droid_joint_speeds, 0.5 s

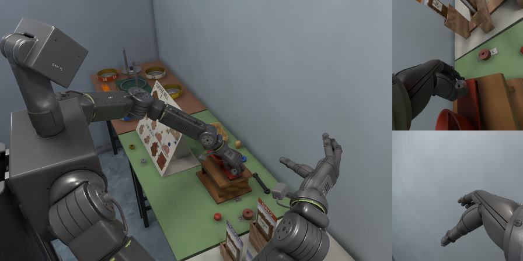R joints 25 38 19 109 98 -54 34, 522 -288 620, 26 96 -6, 89 -21 41, 81, tips 13 -10 103, 18 89 104, 3 90 105, -11 90 102, -24 88 86. L joints 67 32 -101 61 87 -21 -34, 635 184 138, 24 18 -95, -55 84 2, 17, tips 20 -26 104, 19 -57 105, 3 -55 106, -9 -35 47, -18 -35 43. Torso joints 865. Base. Camera 111 -697 1058, 31 76 -57, 91 -41 -5

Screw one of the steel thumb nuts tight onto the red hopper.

[0.00, 0.00, 0.00, 0.00, 0.00, 0.00, 0.00, 0.00, 0.000, 0.000, 0.000, 0.000, 0.000, 0.000, 0.000, 0.000, 0.000, 0.000, 0.000, 0.000, 0.000, 0.000, 0.000, -0.16, -0.10, 0.43, -0.34, 0.51, -0.47, -1.21, 0.98, -0.009, 0.001, -0.001, 0.000, 0.000, 0.000, 0.000, 0.000, 0.000, 0.000, 0.000, 0.000, 0.000, 0.000, 0.000, 0.000, 0.000, 0.000, 0.000]
